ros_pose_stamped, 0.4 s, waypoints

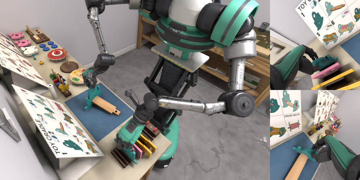R 443 -220 153, 0 2 -100, 32 -95 -2, 5, tips 15 36 124, 24 56 126, 6 56 125, -10 43 56, -22 42 51. L 513 131 127, 0 0 -100, -100 1 0, 22, tips 15 -28 125, 24 -66 126, 6 -66 125, -10 -40 67, -21 -39 60. Base. Camera 721 341 747, -52 -46 -72, -71 71 6
right_pose: {position: {x: 0.4435, y: -0.2195, z: 0.1532}, orientation: {x: -0.986, y: -0.164, z: -0.001, w: 0.011}}
right_gripper: {position: 0.0047}
right_thumb: {thumb_x: 0.0151, thumb_y: 0.0363, thumb_z: 0.1241}
right_index: {index_x: 0.0236, index_y: 0.0563, index_z: 0.1256}
right_middle: {middle_x: 0.0058, middle_y: 0.0559, middle_z: 0.1251}
right_ring: {ring_x: -0.0101, ring_y: 0.0430, ring_z: 0.0559}
right_little: {little_x: -0.0223, little_y: 0.0421, little_z: 0.0510}
left_pose: {position: {x: 0.5127, y: 0.1308, z: 0.1268}, orientation: {x: 0.703, y: -0.711, z: 0.000, w: 0.002}}
left_gripper: {position: 0.0225}
left_thumb: {thumb_x: 0.0148, thumb_y: -0.0282, thumb_z: 0.1245}
left_index: {index_x: 0.0237, index_y: -0.0655, index_z: 0.1255}
left_middle: {middle_x: 0.0065, middle_y: -0.0659, middle_z: 0.1251}
left_ring: {ring_x: -0.0098, ring_y: -0.0401, ring_z: 0.0665}
left_little: {little_x: -0.0210, little_y: -0.0387, little_z: 0.0597}
base: {forward: 0.0000, left: 0.0000, turn_left: 0.000}

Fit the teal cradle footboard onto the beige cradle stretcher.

right_pose: {position: {x: 0.4436, y: -0.2196, z: 0.1521}, orientation: {x: -0.986, y: -0.164, z: 0.000, w: 0.012}}
right_gripper: {position: 0.0000}
right_thumb: {thumb_x: 0.0164, thumb_y: 0.0484, thumb_z: 0.1200}
right_index: {index_x: 0.0226, index_y: 0.0514, index_z: 0.1241}
right_middle: {middle_x: 0.0060, middle_y: 0.0511, middle_z: 0.1231}
right_ring: {ring_x: -0.0102, ring_y: 0.0432, ring_z: 0.0558}
right_little: {little_x: -0.0217, little_y: 0.0417, little_z: 0.0510}
left_pose: {position: {x: 0.5129, y: 0.1307, z: 0.1269}, orientation: {x: 0.703, y: -0.711, z: 0.000, w: 0.003}}
left_gripper: {position: 0.0101}
left_thumb: {thumb_x: 0.0149, thumb_y: -0.0348, thumb_z: 0.1245}
left_index: {index_x: 0.0238, index_y: -0.0578, index_z: 0.1256}
left_middle: {middle_x: 0.0065, middle_y: -0.0598, middle_z: 0.1251}
left_ring: {ring_x: -0.0099, ring_y: -0.0404, ring_z: 0.0669}
left_little: {little_x: -0.0215, little_y: -0.0392, little_z: 0.0595}
base: {forward: 0.0002, left: -0.0002, turn_left: 0.000}
